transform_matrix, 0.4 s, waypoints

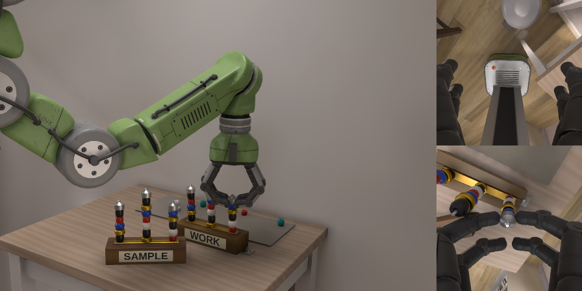R 222 -575 918, -1 0 -100, -28 -96 0, 16, tips 18 -17 131, 18 15 130, -18 11 129, -18 -11 129. L 459 -10 987, 0 0 -100, 0 -100 0, 126, tips 18 74 147, 18 -74 147, -18 -74 147, -18 74 147. Base. Camera -658 -377 1253, 96 -18 -23, -18 -98 3
right matrix: 0.960 -0.279 -0.006 0.222 -0.279 -0.960 -0.003 -0.575 -0.005 0.004 -1.000 0.918; gripper: 0.016; thumb: 0.018 -0.017 0.131; index: 0.018 0.015 0.130; middle: -0.018 0.011 0.129; ring: -0.018 -0.011 0.129
left matrix: 1.000 0.000 -0.002 0.459 0.000 -1.000 0.002 -0.010 -0.002 -0.002 -1.000 0.987; gripper: 0.126; thumb: 0.018 0.074 0.147; index: 0.018 -0.074 0.147; middle: -0.018 -0.074 0.147; ring: -0.018 0.074 0.147
base: 0.000 0.000 0.000

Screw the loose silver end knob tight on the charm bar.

right matrix: 0.961 -0.277 -0.006 0.222 -0.277 -0.961 -0.003 -0.575 -0.005 0.004 -1.000 0.918; gripper: 0.025; thumb: 0.018 -0.020 0.131; index: 0.018 0.020 0.130; middle: -0.018 0.019 0.130; ring: -0.018 -0.020 0.130
left matrix: 1.000 0.000 -0.001 0.459 0.000 -1.000 0.002 -0.010 -0.001 -0.002 -1.000 0.987
